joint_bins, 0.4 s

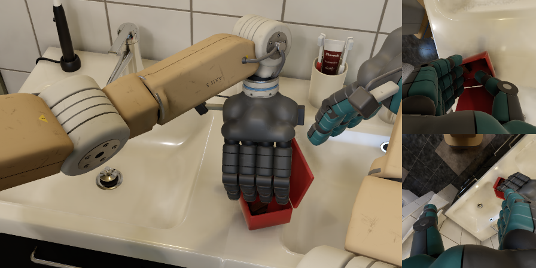R joints 87 -8 38 -164 116 124, 632 79 1193, 0 0 -100, 0 100 0, 156, tips 0 -96 181, 43 93 184, 14 93 184, -14 93 184, -43 93 184. L joints 52 25 37 -143 100 41, 632 315 912, -13 -27 -95, 68 68 -29, 27, tips 0 28 180, 43 -25 183, 14 -25 183, -14 -25 183, -43 -25 183. Torso joints 613. Camera 216 -142 1666, 37 59 -72, 84 -54 -1

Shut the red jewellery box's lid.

128 128 128 128 128 128 255 128 128 128 128 128 128 128 128 128 128 128 128 128 128 128 127 133 155 134 151 141 47 128 128 128 128 128 128 128 128 128 128 128 128 128 128 128 128
